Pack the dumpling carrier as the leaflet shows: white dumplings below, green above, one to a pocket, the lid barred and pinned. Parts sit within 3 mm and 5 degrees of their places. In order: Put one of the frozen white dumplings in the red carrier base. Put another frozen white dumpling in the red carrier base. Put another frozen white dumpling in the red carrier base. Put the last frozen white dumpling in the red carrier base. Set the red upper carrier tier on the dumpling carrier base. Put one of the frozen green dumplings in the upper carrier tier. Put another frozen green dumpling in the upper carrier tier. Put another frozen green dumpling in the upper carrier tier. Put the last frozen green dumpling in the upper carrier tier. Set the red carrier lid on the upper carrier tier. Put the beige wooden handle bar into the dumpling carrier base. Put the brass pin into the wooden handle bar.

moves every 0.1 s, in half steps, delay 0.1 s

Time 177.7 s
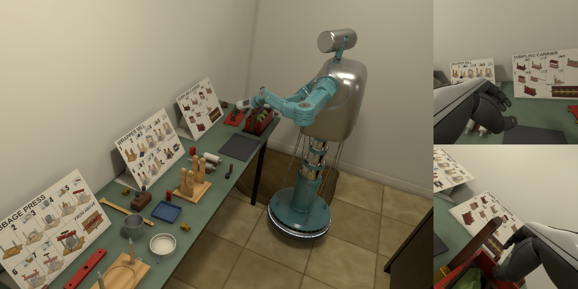C534 R579766735446583517421444525027t515518625i515576625m506544574e676742773 L552730663497587550600500506022t515472624i521435625m504435625e614680577

hold
Lt500501500i500497501m501501500
Lt500510502i499488503m501507496
Lt500524502i497473502m501521476
Lt500534500i495469500m502522459
Lt501529498i495471496m501513458
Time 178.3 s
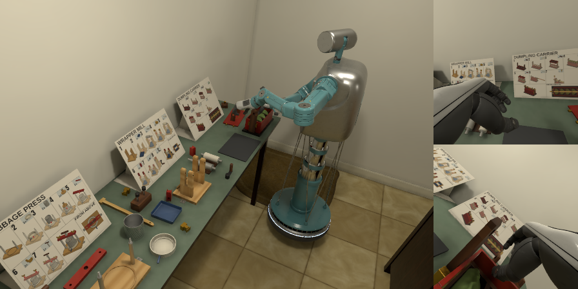C534 R579766735446583517421444525027t515518625i515576625m506544574e676742773 L552730663497587550600500506032t515481626i520423628m505444618e614680577

Lt500520496i498483496m501502473
Li498492497m501500490
Li499498499m500499496
Lm500500498
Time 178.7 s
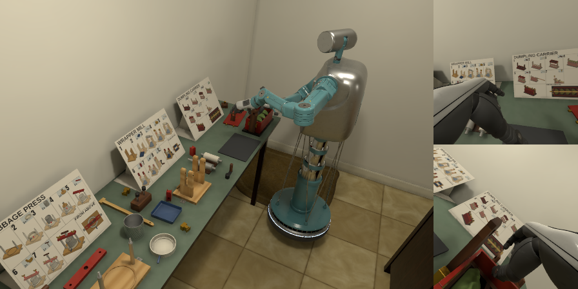C534 R579766735446583517421444525027t515518625i515576625m506544574e676742773 L552730663497587550600500506070t515511623i516395624m506457576e614680577

Lt500501500
R502494501t501498500i500502500 L499504506t500490502i500511502
R508476502 L494512521t500484502i500516502
R523464512497500496500 L487522543498504499500t500484501i500517501
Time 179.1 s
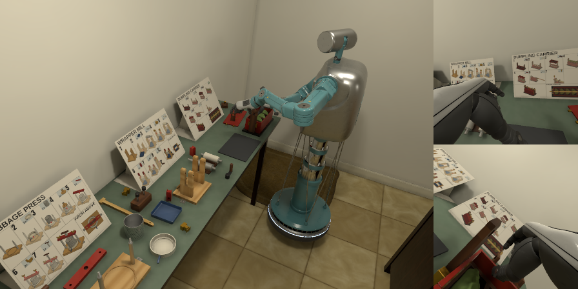C534 R580764735446583517421444525028t515517625i515577625m506544574e676742774 L551731665497587550600500506059t515504625i515404625m506457575e612683579

R549466531491500491500t500499500 L482536567496508500500t500489500i500512500
R566480555487498487500e550490565 L478544585496510500500t500490500i500512500
R564496577483498485500e559478583 L479548595496510500500t500488500i500506500
R543508593480498481500 L480550597493512501500t500495500i500505500
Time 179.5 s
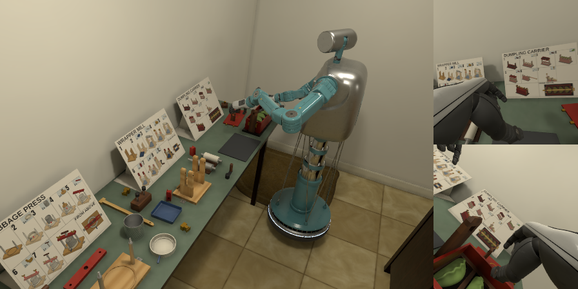C534 R590759742452587511417451528029t515516625i515577625m506544574e682741782 L548738679501588548600499500039t515492625i515418625m506457575e605696587

R508518600478498478500 L479550599492514503500t500497500i500504500
R470520599476498477500 L481550600492514503500t500498500
R437520591476498477500 L486548600493514501500
R418520580476498477500e444450528 L487548601493516501500t500501500e472530596
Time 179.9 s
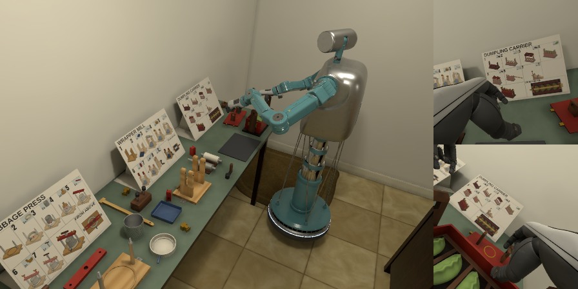C534 R588764765468595493410472533029t515516625i515577625m506544574e688731799 L544750703505591542599499488031t515486625i515422625m506457575e594713612

R409520571478498478500 L489546602492516503500t500497499i500505499m500500499
R407524565479498479500 L494544602492514503500t500499500i500501500
R412530564480498481500 L498544602495514502500t500497500i500502500
R426530559483498485500 L503544602495514502500t500499500i500498500
